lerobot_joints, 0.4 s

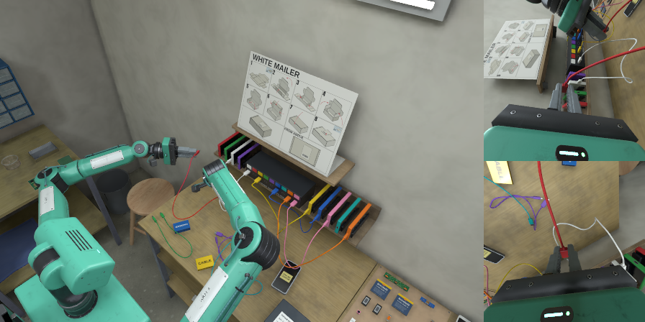R joints 119 2 -114 79 -70 62 -91, 655 109 246, 31 15 -94, 27 94 23, 15. L joints 70 72 -61 106 133 -22 44, 665 296 346, 66 -74 -8, -5 6 -100, 11. Torso joints 532. Base. Camera 72 -541 1256, 52 50 -69, 69 -73 -1
{"right_j1.pos": 119.3, "right_j2.pos": 2.3, "right_j3.pos": -114.1, "right_j4.pos": 78.7, "right_j5.pos": -70.5, "right_j6.pos": 61.5, "right_j7.pos": -91.2, "right_grip.pos": 13, "left_j1.pos": 70.0, "left_j2.pos": 72.1, "left_j3.pos": -60.8, "left_j4.pos": 106.2, "left_j5.pos": 133.4, "left_j6.pos": -22.4, "left_j7.pos": 44.4, "left_grip.pos": 10, "t1.pos": 531.5, "forward.pos": 0.0, "left.pos": 0.0, "turn_left.pos": 0.0}

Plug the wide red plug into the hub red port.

{"right_j1.pos": 121.3, "right_j2.pos": 1.1, "right_j3.pos": -116.2, "right_j4.pos": 77.2, "right_j5.pos": -76.0, "right_j6.pos": 63.9, "right_j7.pos": -103.1, "right_grip.pos": 0, "left_j1.pos": 52.1, "left_j2.pos": 62.3, "left_j3.pos": -43.1, "left_j4.pos": 94.0, "left_j5.pos": 145.1, "left_j6.pos": -37.9, "left_j7.pos": 21.9, "left_grip.pos": 0, "t1.pos": 531.7, "forward.pos": 0.0, "left.pos": 0.0, "turn_left.pos": 0.0}
